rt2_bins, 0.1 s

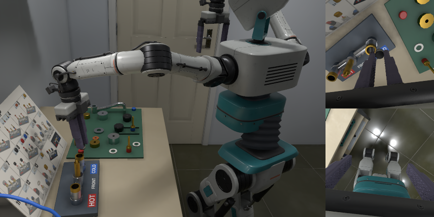R 302 40 362, 0 0 -100, 0 -100 0, 128. L 148 704 120, -11 -11 -99, 66 -75 1, 19. Base. Camera -692 910 685, 76 -48 -45, -51 -86 6

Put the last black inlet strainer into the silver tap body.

0 128 128 128 128 128 128 0 125 132 126 128 128 128 255 128 128 128
